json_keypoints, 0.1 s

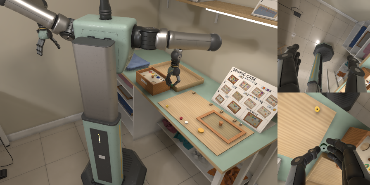R 362 -373 144, 1 1 -100, 22 98 1, 17, tips 0 -18 145, 23 16 146, 0 17 147, -23 16 146. L 199 526 370, 0 0 -100, 90 -43 1, 126, tips 0 76 145, 23 -74 147, 0 -74 147, -23 -74 147. Base. Camera -931 -437 917, 80 20 -56, 26 -97 2
{"right": {"points": [360.3, -374.1, 263.8, 357.6, -391.5, 143.6, 365.6, -355.4, 143.9], "thumb": [0.0, -17.9, 144.8], "index": [23.0, 15.5, 146.2], "middle": [0.0, 16.8, 147.1], "ring": [-23.0, 16.4, 146.1]}, "left": {"points": [198.1, 526.1, 489.7, 264.6, 494.4, 370.1, 132.8, 557.4, 369.3], "thumb": [0.0, 75.7, 144.9], "index": [23.0, -74.1, 146.5], "middle": [0.0, -74.1, 146.5], "ring": [-23.0, -74.1, 146.5]}, "base": [0.0, 0.0, 0.000]}

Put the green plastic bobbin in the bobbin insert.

{"right": {"points": [399.5, -340.9, 264.1, 398.0, -351.1, 144.0, 403.4, -329.5, 144.2], "thumb": [0.0, -15.4, 144.2], "index": [23.0, 15.4, 146.3], "middle": [0.0, 12.8, 146.0], "ring": [-23.0, 16.5, 146.1]}, "left": {"points": [197.8, 526.6, 489.7, 264.4, 494.8, 370.2, 132.6, 557.9, 369.3]}}
